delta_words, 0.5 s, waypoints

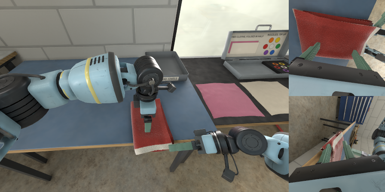R 102 410 158, -92 40 4, -39 -85 -36, 37. L 8 387 269, 0 100 0, 6 0 -100, 100. Base. Head -4 45. Camera 1243, 0 71 71, 100 0 0

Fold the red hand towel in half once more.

R right 35 up 19 near 13 cw 1 tipright 2 open 13 L right 0 B500500500
